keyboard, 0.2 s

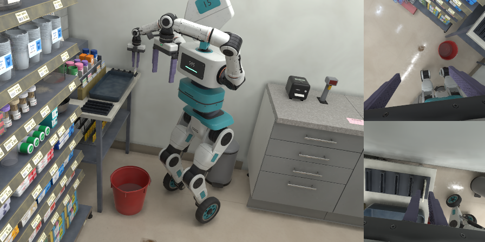R -257 873 2337, 0 100 0, 99 0 -12, 20. L -25 571 1444, 0 100 0, -62 0 78, 128. Base. Camera 952, 6 49 87, 99 -12 0

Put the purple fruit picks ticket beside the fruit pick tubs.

R> f14
